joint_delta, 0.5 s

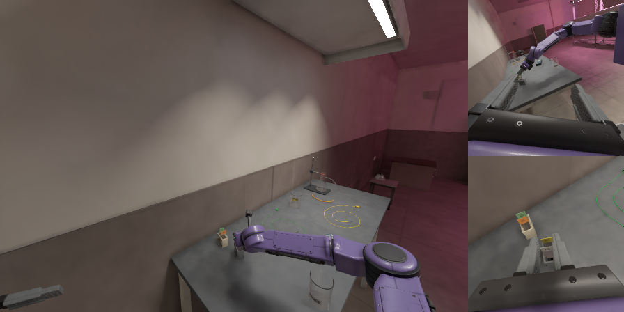R joints 118 78 51 102 -126 -56 -92, 623 -502 969, 75 -34 -57, -42 -91 0, 24. L joints 123 37 42 85 58 -87 68, 517 58 1124, -25 -96 -7, -86 26 -43, 94. Torso joints 718. Base. Camera 123 -59 1487, 76 -61 -23, -63 -78 0

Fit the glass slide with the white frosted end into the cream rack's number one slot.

R591483537471661433376498 L499499500498500500501500 B500500500
